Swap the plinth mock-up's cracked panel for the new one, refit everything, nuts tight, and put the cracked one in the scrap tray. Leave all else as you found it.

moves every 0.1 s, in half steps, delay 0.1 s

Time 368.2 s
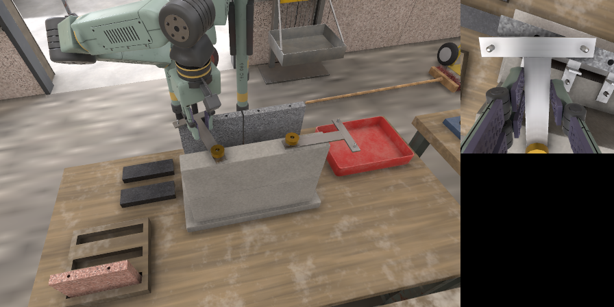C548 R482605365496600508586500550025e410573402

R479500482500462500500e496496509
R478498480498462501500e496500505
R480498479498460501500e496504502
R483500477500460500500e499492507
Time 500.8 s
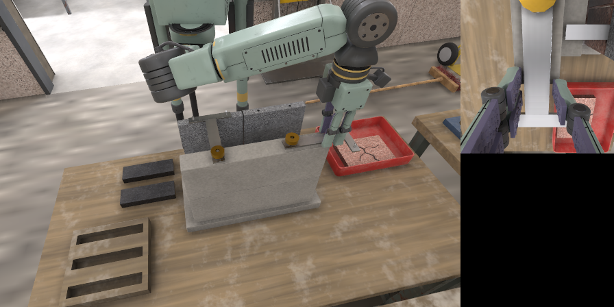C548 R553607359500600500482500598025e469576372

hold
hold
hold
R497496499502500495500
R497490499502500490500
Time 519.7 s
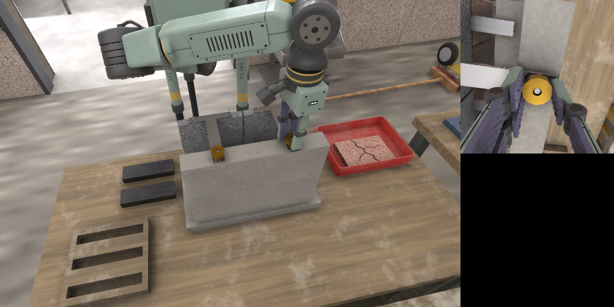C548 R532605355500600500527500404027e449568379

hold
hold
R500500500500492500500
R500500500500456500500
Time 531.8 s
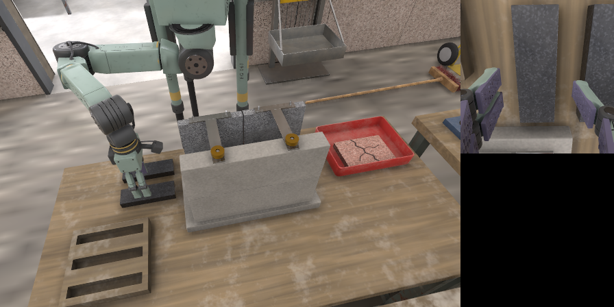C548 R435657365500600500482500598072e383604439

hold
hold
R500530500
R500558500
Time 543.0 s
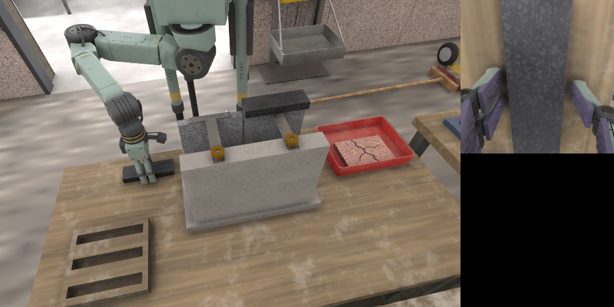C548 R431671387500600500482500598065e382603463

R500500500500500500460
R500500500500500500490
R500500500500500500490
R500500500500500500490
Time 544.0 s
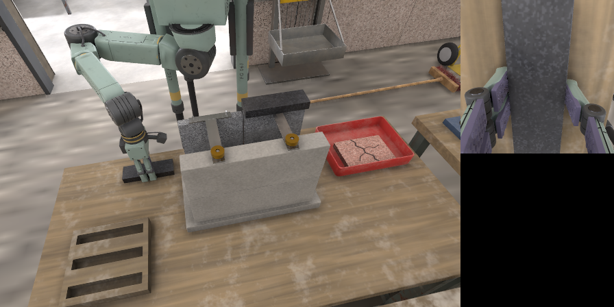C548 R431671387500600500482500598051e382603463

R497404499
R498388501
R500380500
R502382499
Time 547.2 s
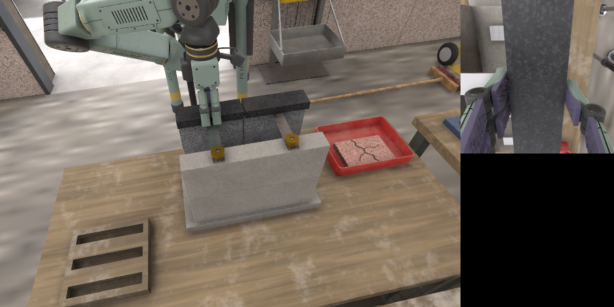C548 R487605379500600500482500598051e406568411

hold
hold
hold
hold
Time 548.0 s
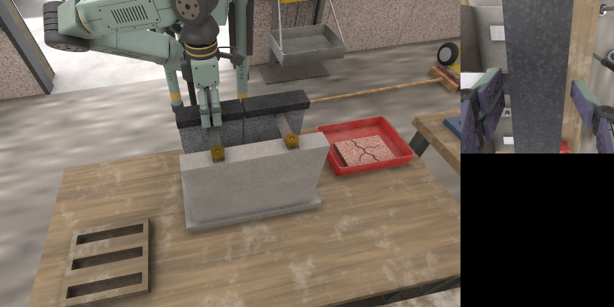C548 R487604379500600500482500598069e406568411

R489458517
R478468535500500500540
R466478556500500500540
R457480573502500499540
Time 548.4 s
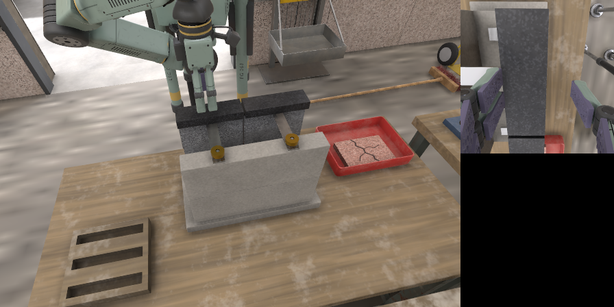C548 R483596384500600499482501598070e405566414

R450480581502500499540
R454482576501500502540
R463486563501500502500e474510550
R476490540
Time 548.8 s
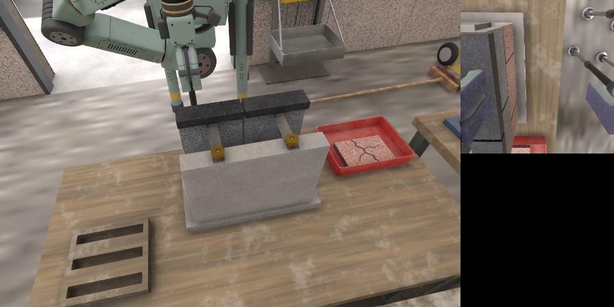C548 R474592399500600499482501598101e398570425

hold
R497500504
hold
hold
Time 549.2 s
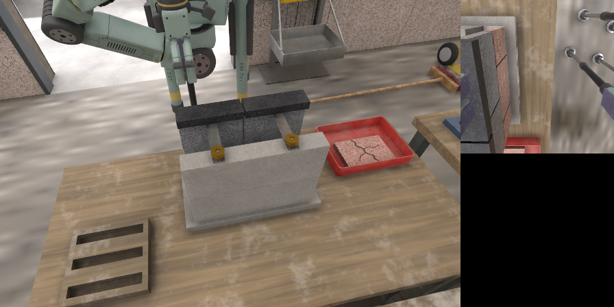C548 R472591403500600500482500598120e395571430

hold
hold
hold
hold
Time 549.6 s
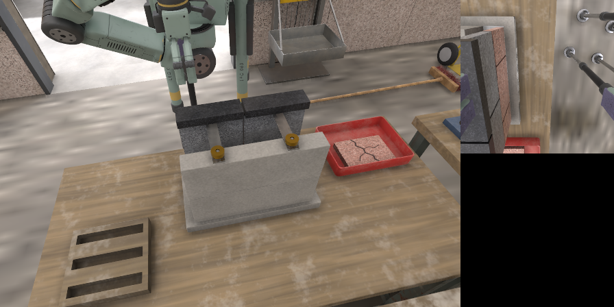C548 R472591403500600500482500598120e396571430

hold
hold
hold
hold
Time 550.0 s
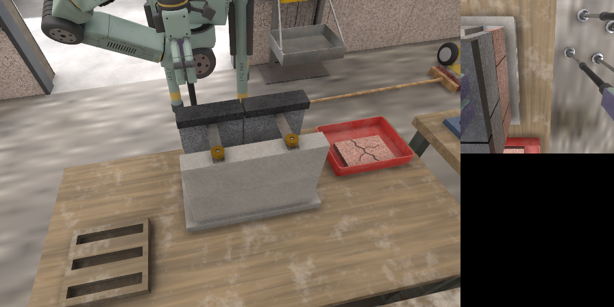C548 R472591403500600500482500598120e396571430

done
